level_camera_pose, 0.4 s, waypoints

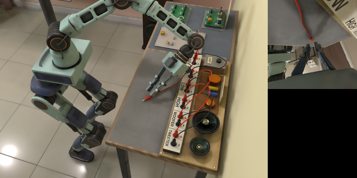R 42 900 734, -66 65 -38, 51 1 -86, 21. Base. Camera 1801, -4 77 64, 100 5 0
R510725433434565462551501414021 B500500500

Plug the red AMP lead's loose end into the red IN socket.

R508733432434564461552501414021
